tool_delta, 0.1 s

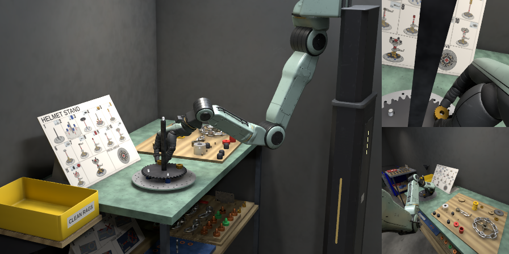R -115 697 2008, -28 94 -20, -67 -4 74, 9, tips 17 36 149, 21 75 150, 8 54 77, -14 51 69. Camera 763, 0 27 96, 100 0 0

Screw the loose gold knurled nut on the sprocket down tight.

R500500501499500503491t500501500i500501500m500499502r500499502
